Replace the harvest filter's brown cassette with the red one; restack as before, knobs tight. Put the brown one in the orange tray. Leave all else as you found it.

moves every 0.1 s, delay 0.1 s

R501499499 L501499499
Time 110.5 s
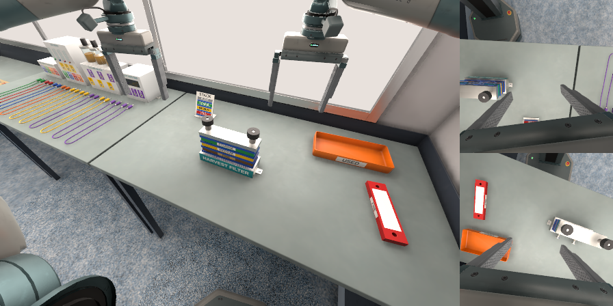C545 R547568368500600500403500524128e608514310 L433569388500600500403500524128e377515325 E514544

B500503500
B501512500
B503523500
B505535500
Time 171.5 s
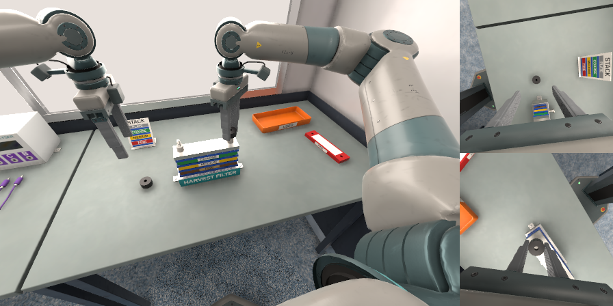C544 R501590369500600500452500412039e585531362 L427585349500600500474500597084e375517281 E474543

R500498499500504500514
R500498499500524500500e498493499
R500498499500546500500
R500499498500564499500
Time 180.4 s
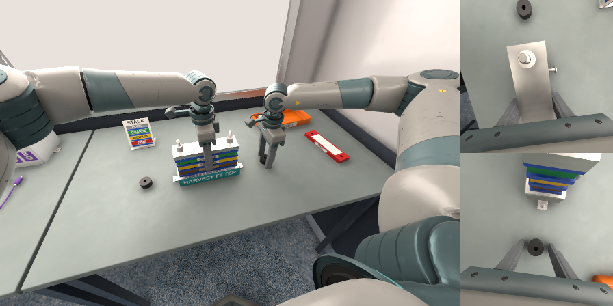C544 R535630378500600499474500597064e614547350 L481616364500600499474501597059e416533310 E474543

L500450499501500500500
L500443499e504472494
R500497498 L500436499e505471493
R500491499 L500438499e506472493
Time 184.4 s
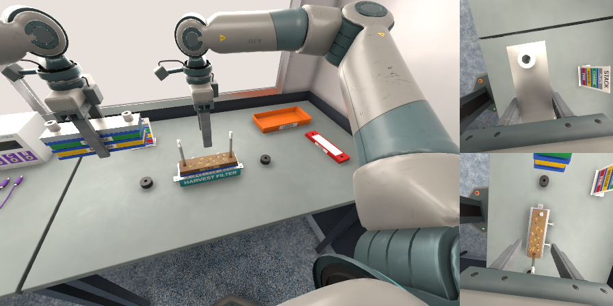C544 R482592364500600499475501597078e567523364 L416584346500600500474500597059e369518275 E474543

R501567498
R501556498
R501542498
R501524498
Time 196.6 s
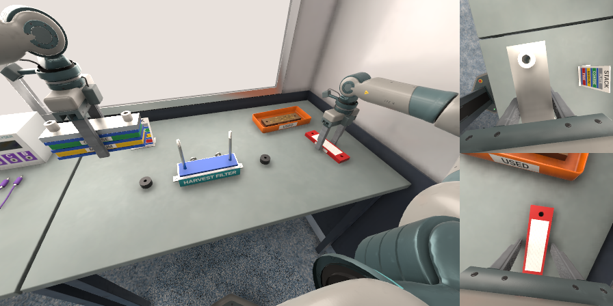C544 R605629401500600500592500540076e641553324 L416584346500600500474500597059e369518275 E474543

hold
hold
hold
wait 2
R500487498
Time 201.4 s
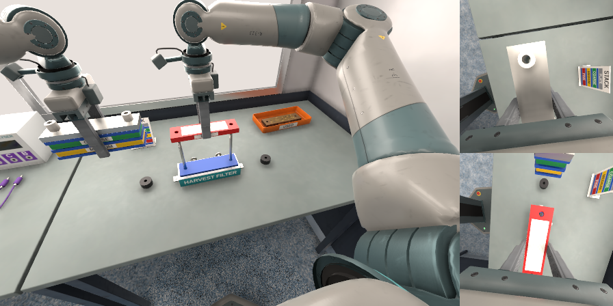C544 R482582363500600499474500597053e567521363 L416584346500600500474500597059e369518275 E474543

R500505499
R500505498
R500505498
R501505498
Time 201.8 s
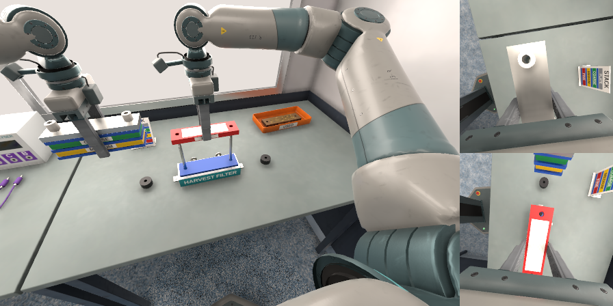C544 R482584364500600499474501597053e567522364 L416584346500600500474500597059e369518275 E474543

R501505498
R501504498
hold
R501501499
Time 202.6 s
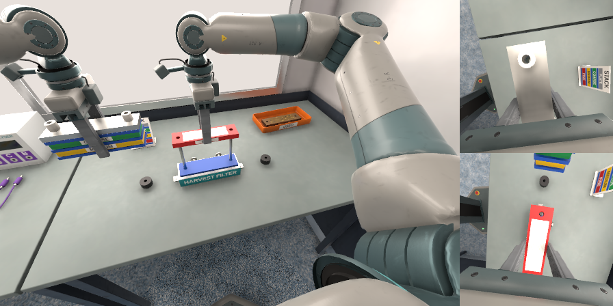C544 R482587364500600499474500597053e567524364 L416584346500600500474500597059e369518275 E474543

R500509498
R500521498
R501537498
R501548498e498526507
R501555498e497529507
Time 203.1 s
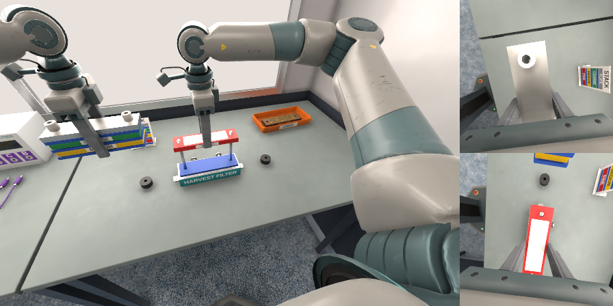C544 R482593364500600499474500596053e567527365 L416584346500600500474500597059e369518275 E474543

R501555498e496528506
R501548498
R501537498
R501522498
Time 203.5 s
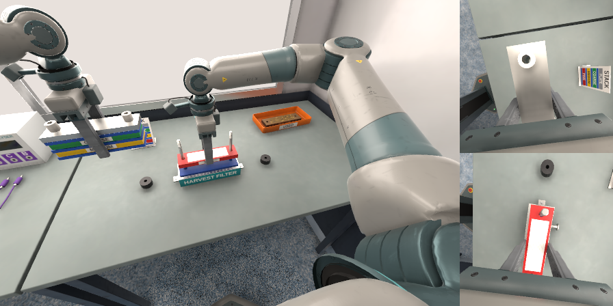C544 R482611363500600499474501596053e567536367 L416584346500600500474500597059e369518275 E474543

R501511498501500500524
hold
hold
R500499499
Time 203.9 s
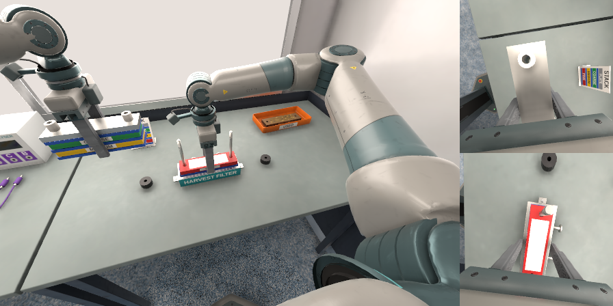C544 R482617363500600500474500597077e567539368 L416584346500600500474500597059e369518275 E474543

hold
hold
hold
R501493498
R501488498
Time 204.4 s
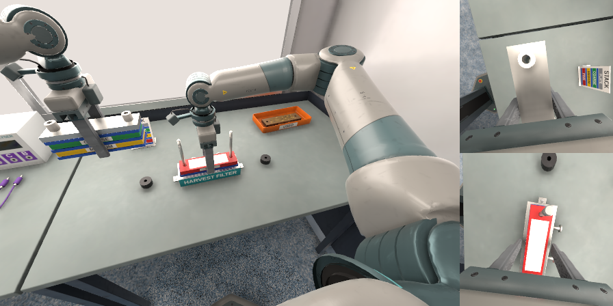C544 R482617364500600500474500596077e566539368 L416584346500600500474500597059e369518275 E474543

R501479498
R500470499 L502493499
R500452499 L509493500
R503436499 L518493503
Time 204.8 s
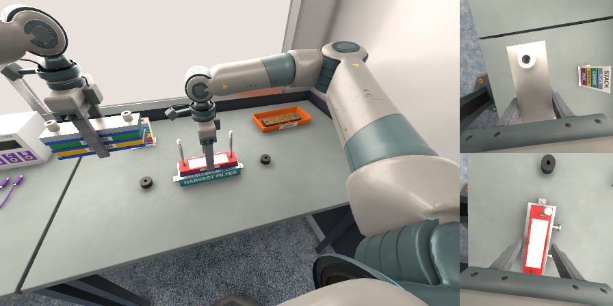C544 R482611363500600500474500596077e567535367 L416584346500600500474500597059e370518275 E474543

R513429501e511465491 L532493507e520496519
R527433505e523469488 L545493510e528495526
R547454511e542483487 L555493513e535494531
R565477516e557500486 L562493514e541495534
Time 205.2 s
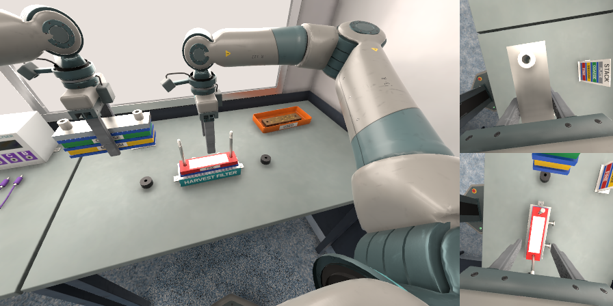C544 R487589365500600500474500596077e574525363 L427584349500600500474500597059e377517282 E474543

R576495518e566512484 L565493515e545495534
R579503519e568518480 L565493516e547496533
R579507519e567521477 L565493516e550497532
R577512518500500499495e562523475 L564493515e551498530
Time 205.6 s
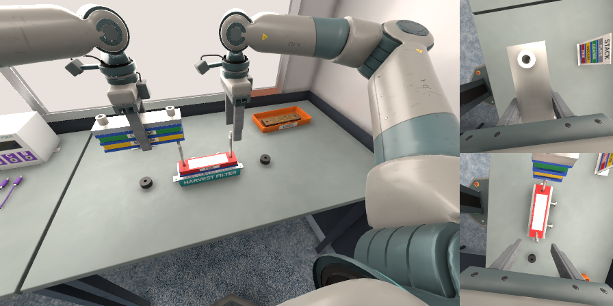C544 R507587370499600500474500596077e591528359 L444584354499600500474500597059e387516290 E474543

R569526516e555527476 L564494515e553499528
R559542513500500499494e545530479 L563494514e554500526
R540557509e531531486 L560494514e554501523
R523564504e518529493 L553494512e549502519
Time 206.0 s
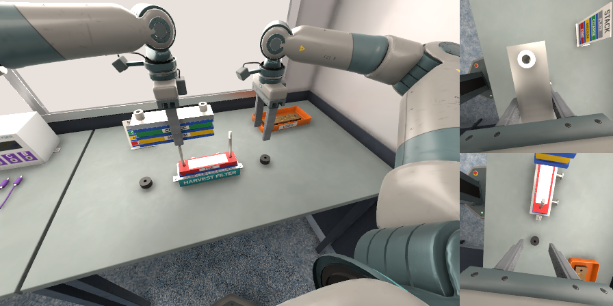C544 R531597377499600500474500596066e613539349 L467584360499600500474500597059e408515302 E474543

R510557501 L539496509e538504514
R503543498 L525499505e525505509
R500525498 Le513504505
R499511498500500500497 L504497499
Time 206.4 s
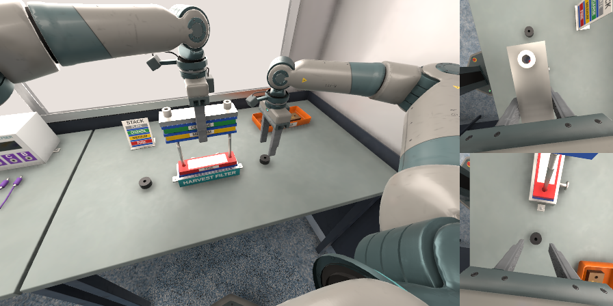C544 R535614378500600499474501596066e615544349 L480585363499600500474500597059e417516305 E474543

L500494498
hold
hold
hold
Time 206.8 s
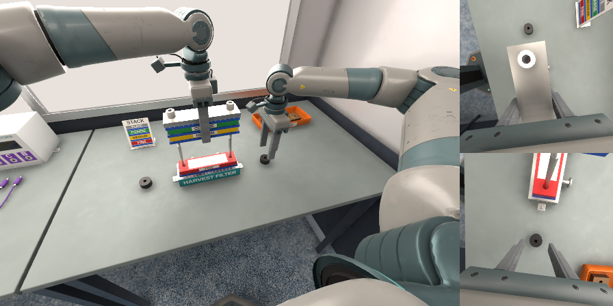C544 R535617378500600499474501596063e615545349 L481586364500600500474500597059e418517306 E474543

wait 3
R499497498 L498493497
hold
hold
R499498498
hold
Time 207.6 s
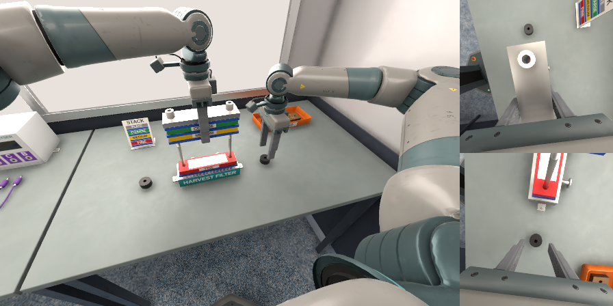C544 R535617378500600499474501596063e615545349 L480586363500600500474500597059e417517305 E474543

hold
Le503500501
L501495498e503500501
L501497498e503501501
L501499498e503503502
L500500498e502504502
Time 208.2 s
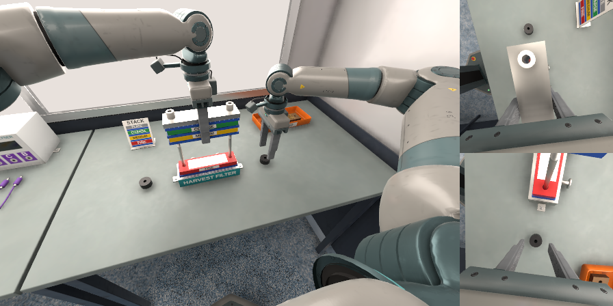C544 R535617378500600499474501596063e615545349 L481586364500600500474500597059e418517306 E474543

L500500498e502504502
L500500498e503503502
L500500498e502503501
L500499498e502503501
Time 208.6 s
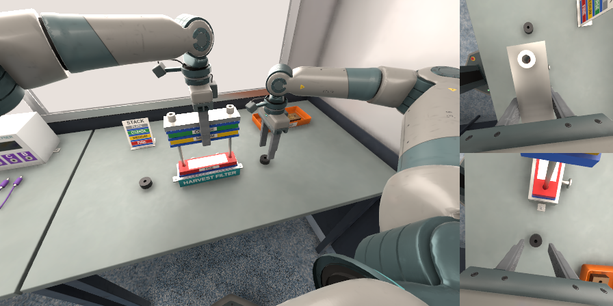C544 R535617378500600499474501596063e615545349 L481589363499600500474500597059e417518306 E474543

Le502502501
hold
hold
hold
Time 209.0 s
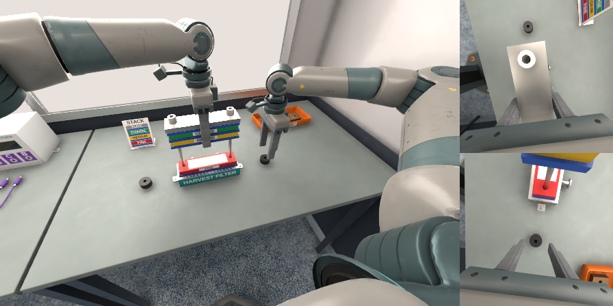C544 R535617378500600499474501596063e615545349 L481590364500600500474500597059e417519306 E474543

R500505498 L499502498e502504502
R500513497501500500494 L499511498e500509503
R500523497 L499521498e500514505
R499529497500500500494 L499526498e499517505
R499528497500500500500 L500528497e500518506
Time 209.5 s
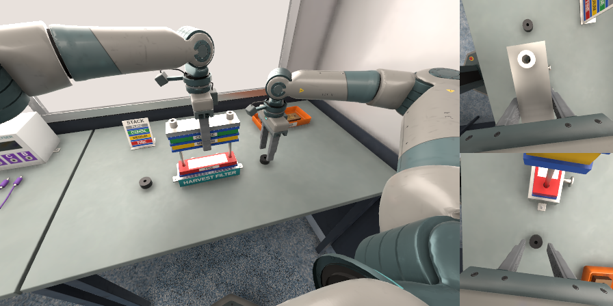C544 R535620378500600500474500596057e615547349 L481595364499600500474500597059e417521307 E474543

R499522497 L500529497e501519506
R500513497 L500529498e500519505
R500506497501500500473 L500528498e501519505
L500525498e502517505
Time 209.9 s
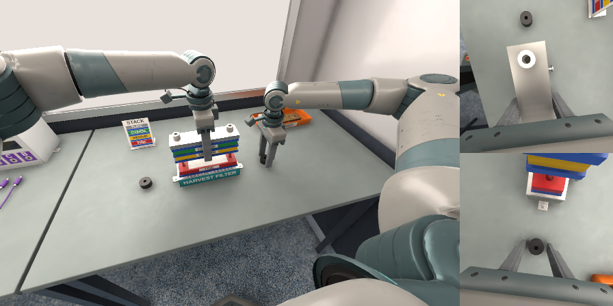C544 R535629378500600499474501596056e614549349 L481606363499600500474500597059e416528309 E474543

L500520498e502515504
L500511498e502510503
R500501498 L500508498500500500525e503506502
Le503501501
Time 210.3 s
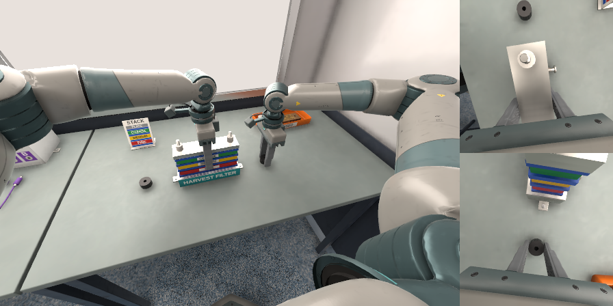C544 R535629378500600500474500596038e615550350 L481616364500600500474500597061e416533310 E474543

L499502497500500500500
hold
hold
L499500499
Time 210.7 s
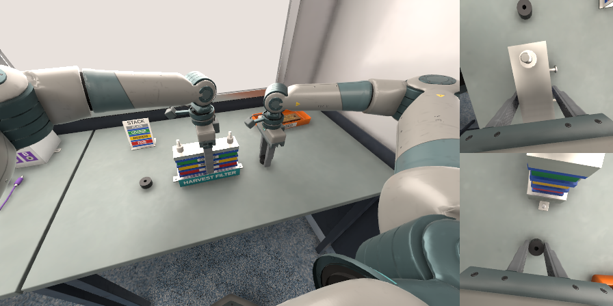C544 R535629378500600500474500596038e614550350 L481617364500600500474500597084e416533311 E474543

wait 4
L500499500
hold
hold
hold
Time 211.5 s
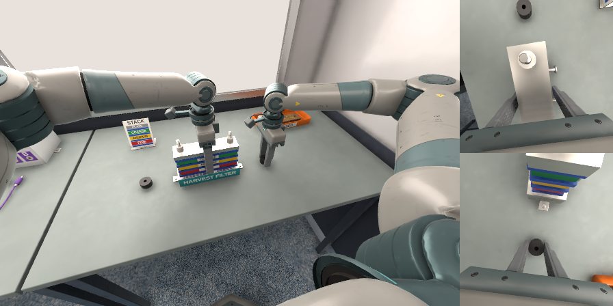C544 R535629378500600500474500596038e614550350 L481617364500600500474500597084e416533311 E474543

R500489499500492500500 L500492499
R500476499500482500500 L500483499
R500454499500467500500 L499468499
R499437498500455500500 L499455498
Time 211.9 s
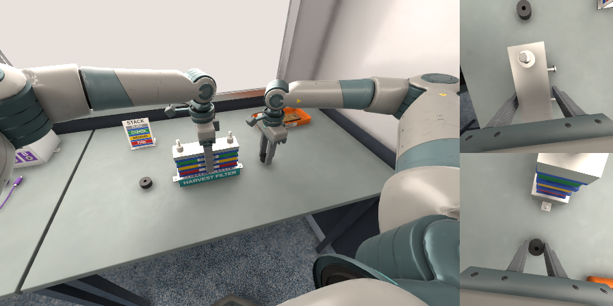C544 R535626378500600500463500593038e614549350 L481614364500600500474500597084e416532310 E474543

R499425498500447500500 L499440498e505469493
R499420498500443500500e495472499 L497430497e505463490
R498419498500440500500e491469501 L482433494
R494421497500437500500 L464444489
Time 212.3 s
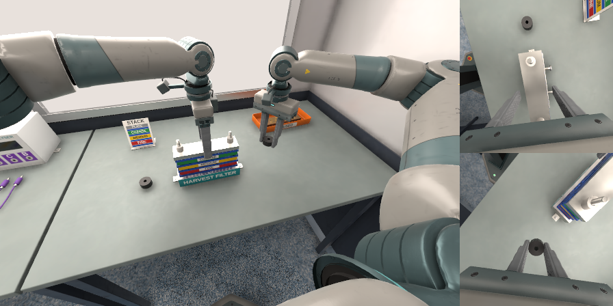C544 R535599378499600500413499550038e614539349 L479592364500600500474500597084e416519306 E474543

R482432494500434499500 L443465483
R468446491500432499500 L429484480e442494473
R451465487500431499500 L422497478e437501470
R439481484500431499500 L419502477e437505467
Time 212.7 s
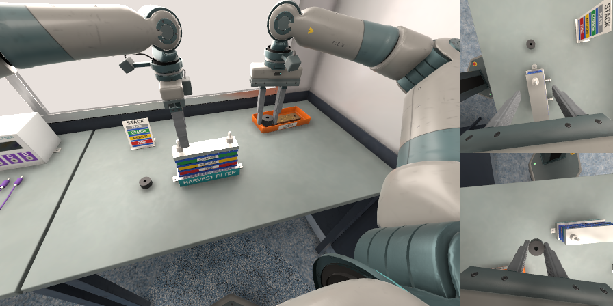C544 R527580376500600500403500477038e606532353 L459584359500600501474499597084e399515298 E474543

R432493482500432500500 L420506477e439509465
R433499481500436500500 L422513477500500500492e443513465
R445505484500450501500 L434531480e452520471
R462509488500465501500 L449549484500500501492
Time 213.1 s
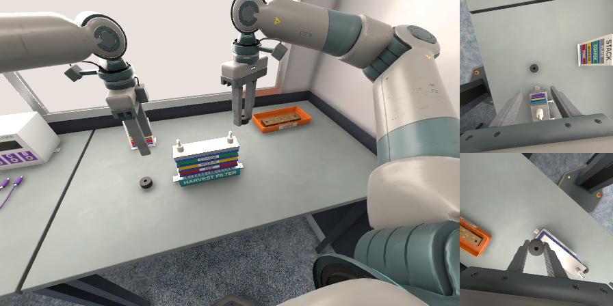C544 R508579371501600500436500423038e592529359 L437587352500600501474499597076e384517289 E474543

R480508494500481501500 L469565490
R492504497 L485570494499500501496
L495561497e494534506
L500546498500500500500
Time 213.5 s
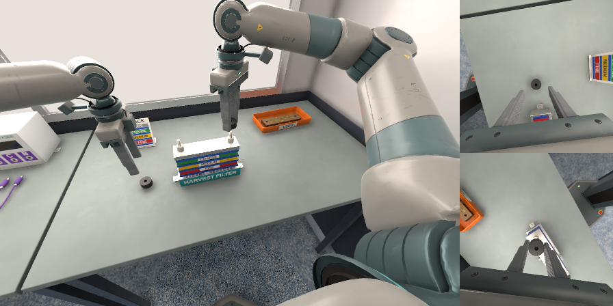C544 R501581369500600500456500410038e584530362 L427610349500600500474500597064e373530284 E474543

L500527498
hold
L500504499
hold
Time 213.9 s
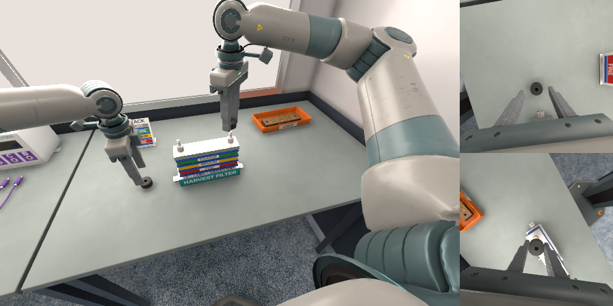C544 R501581369500600500456500410038e584530362 L427617349500600500474500597064e373534285 E474543

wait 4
R500500499
hold
hold
hold
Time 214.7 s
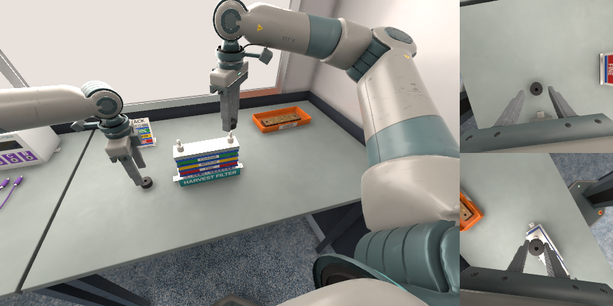C544 R501581369500600500456500410038e584530362 L427617349500600500474500597064e373534285 E474543

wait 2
R500501498
R500502498
R500504499
R500505499
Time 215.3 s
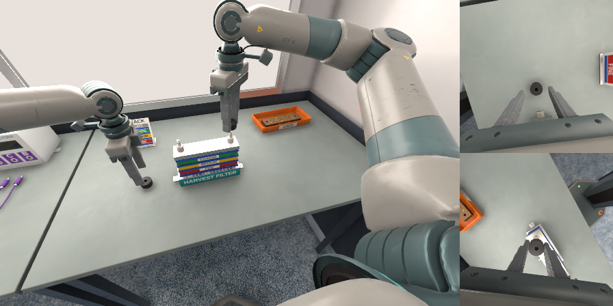C544 R501582369500600500456500410038e584531362 L427617349500600500474500597064e373534285 E474543

R500506499
R500506498
R500506498
R500505499
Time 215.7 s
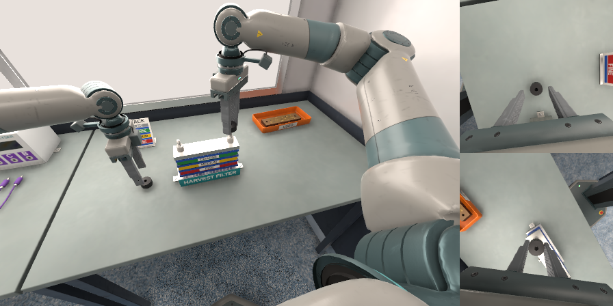C544 R501585369500600500456500410038e584532363 L427617349500600500474500597064e373534285 E474543

R500505499
R499505499
R499506499
R500506499
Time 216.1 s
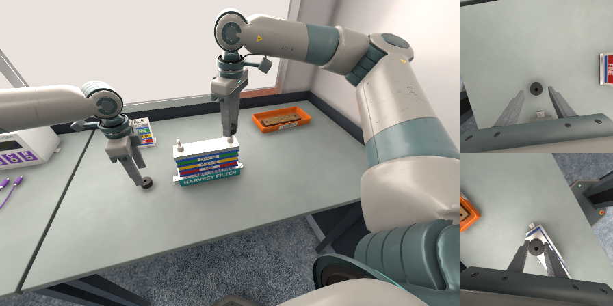C544 R501586369500600500456500410038e584533363 L427617349500600500474500597064e373534285 E474543

R500505498
R500505498
R500505498
R500505499
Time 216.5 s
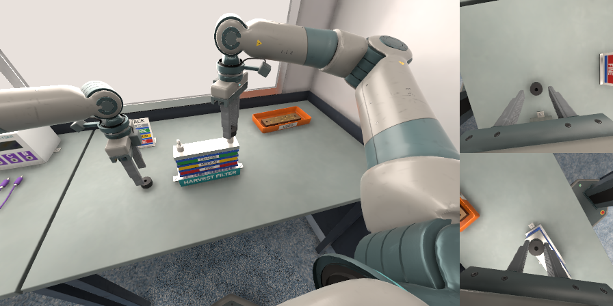C544 R501589369500600500456500410038e585534363 L427617349500600500474500597064e373534285 E474543

hold
hold
hold
R499500499500523500500e499494499 L500506499500500500497
R499499499500547500500 L501513499500500500494
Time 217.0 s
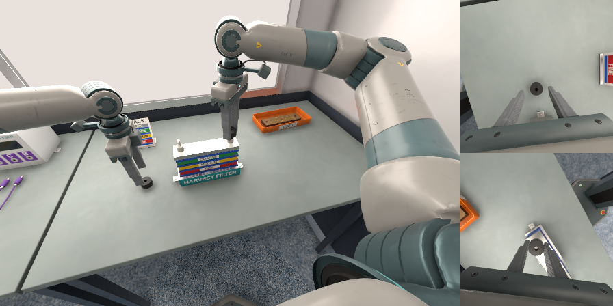C544 R501589369500600500456500410038e585535363 L427617349500600500474500597064e373534285 E474543

R499499499500566500500 L501522499
R499499499500572500500 L501528500
R499499499500574500500e500490498 L501528499
R499499499500575500500 L501524499
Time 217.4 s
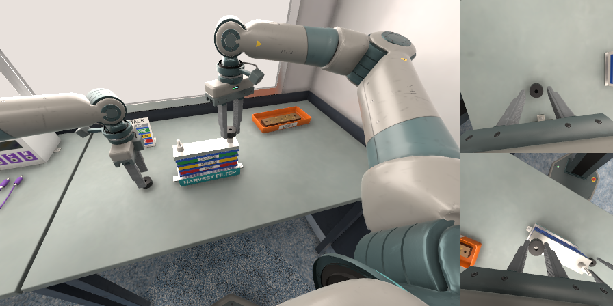C544 R501589369500600500413500451038e585532363 L427623349499600500474500597058e373537286 E474543

R499499500500575500500 L501515499
R499499500500575500500e499490498 L500509499500500500471
R499499500500575500500
R499499500500576500500
